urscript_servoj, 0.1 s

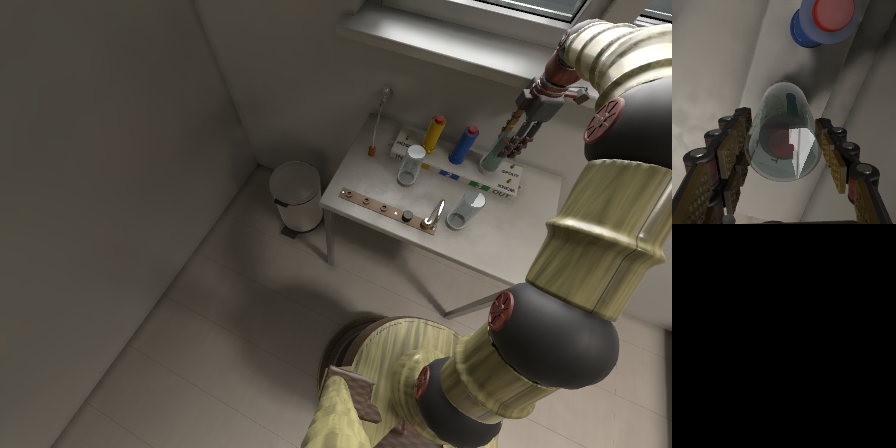R joints 7 26 20 68 0 66 -111, 713 -86 878, -1 0 -100, 97 23 -1, 56. Torso joints 31. Base. Camera 37 209 1500, 41 13 -90, 31 -95 0
servoj([0.1264, 0.4603, 0.3418, 1.1836, -0.0020, 1.1562, -1.9334])
rq_move(146)
set_torso([0.031])
set_base([0.000, 0.000, 0.0000])

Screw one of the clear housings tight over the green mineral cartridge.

servoj([0.1278, 0.4551, 0.3450, 1.1894, 0.0017, 1.1457, -1.8666])
rq_move(157)
set_base([0.000, 0.000, 0.0003])
